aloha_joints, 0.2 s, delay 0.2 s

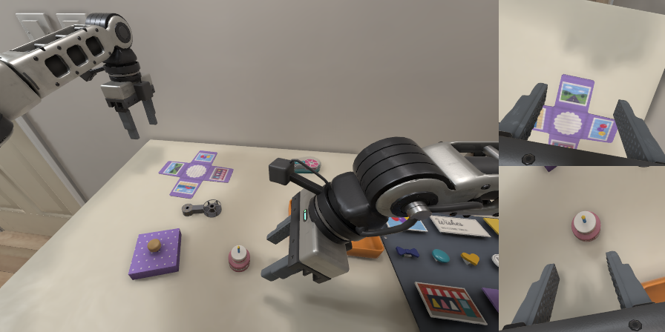R joints 92 42 -91 136 -95 59 12, 299 -15 70, 6 50 -86, 99 -12 0, 51. L joints 96 34 -80 47 85 -103 -83, 585 326 131, 0 0 -100, 99 -11 0, 71. Torso joints 313. Base. Head 5 38. Camera 126 8 379, 79 7 -61, 9 -100 0
[1.674, 0.590, -1.397, 0.824, 1.476, -1.796, -1.450, 0.65, 1.606, 0.738, -1.593, 2.368, -1.653, 1.033, 0.207, 0.46, 0.313, 0.000, 0.000, 0.000, 0.089, 0.662]

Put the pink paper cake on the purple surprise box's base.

[1.674, 0.590, -1.397, 0.823, 1.476, -1.795, -1.450, 0.65, 1.605, 0.684, -1.591, 2.333, -1.662, 1.038, 0.226, 0.46, 0.313, 0.000, 0.000, 0.000, 0.090, 0.662]
